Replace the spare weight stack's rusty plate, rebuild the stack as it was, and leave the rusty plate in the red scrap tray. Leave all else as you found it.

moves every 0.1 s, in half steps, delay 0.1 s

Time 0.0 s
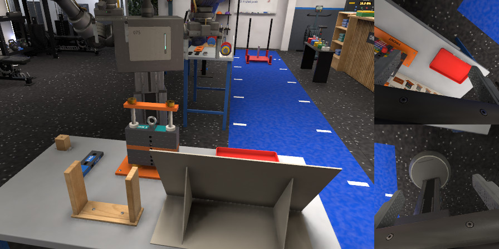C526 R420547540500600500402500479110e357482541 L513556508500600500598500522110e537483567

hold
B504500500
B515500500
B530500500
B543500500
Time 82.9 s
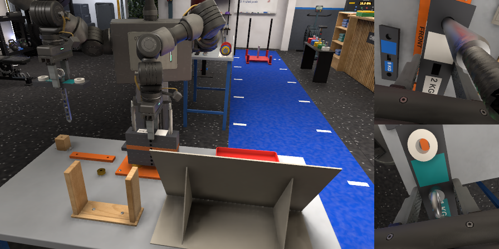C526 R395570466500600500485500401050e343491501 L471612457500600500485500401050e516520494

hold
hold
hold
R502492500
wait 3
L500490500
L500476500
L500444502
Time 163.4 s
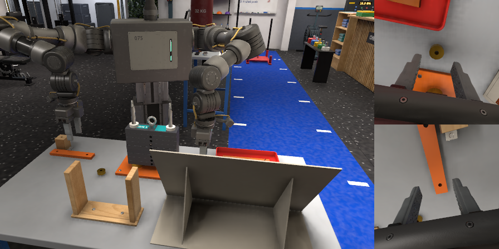C526 R391632478500600500515500599051e337535482 L515636455500600500484500401049e553539495

R500584502
R500562502
R500540500
R502528500e500530498
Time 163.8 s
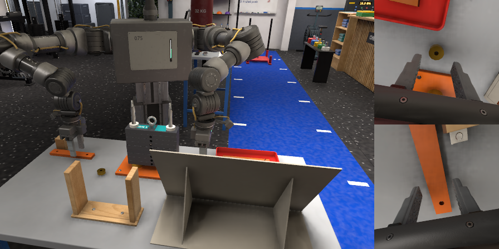C526 R391646478500600500515500599051e339545479 L515636455500600500483500401049e552539495

R500516500e498522498
R500506500500500500460e498512500
R500502500500500500460
R502502502500500500460
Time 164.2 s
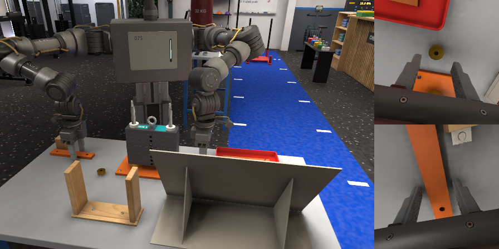C526 R391648478500600500515500599042e338548479 L515636455500600500483500401049e552539495

R500502502500500500460
R500500500500500500468
hold
hold
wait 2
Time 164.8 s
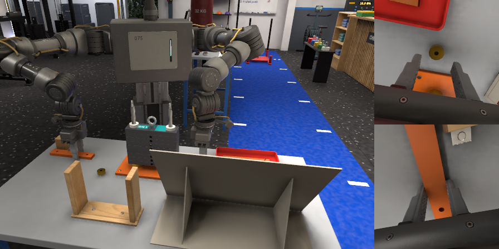C526 R391648478500600500515500599031e338549479 L515636455500600500483500401049e552539495

L502526500
L502548500
L502554502
L500540500
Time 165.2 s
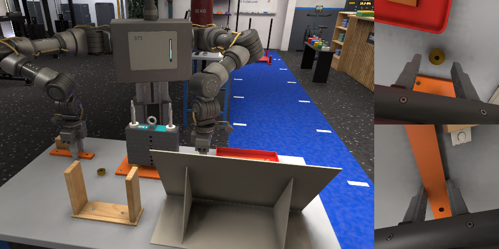C526 R391648478500600500515500599031e338549479 L515643455500600500483500401049e552544495

L500530502
L500520500
L502514500
L500506500500500500475
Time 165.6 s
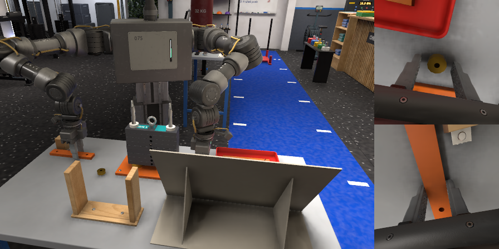C526 R391648478500600500515500599031e338549479 L515648455500600500483500401049e551548494

L500504500
hold
hold
hold
